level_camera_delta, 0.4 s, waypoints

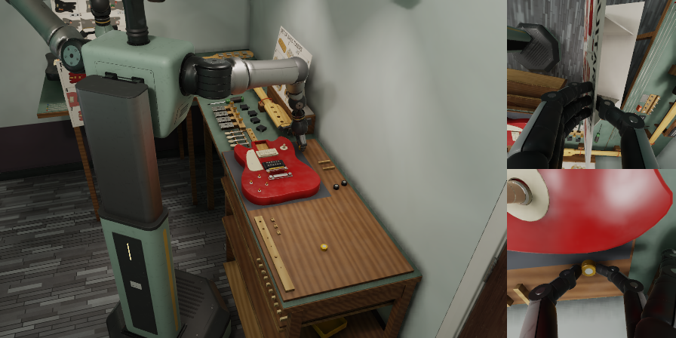R 242 1091 1704, 16 99 6, -26 -2 96, 19, tips 0 -23 145, 23 99 132, 0 13 146, -23 100 132. L -600 721 1793, -3 100 7, -42 -8 91, 0, tips 0 9 144, 23 -7 146, 0 -6 146, -23 -6 145. Base. Camera 1122, 1 59 81, 100 -2 0

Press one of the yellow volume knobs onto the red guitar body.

R500496501501500500485t500513495i500490508m500484492r500490508 L500499500500500500500t500478487i500513493m500515492r500514493 B500500500
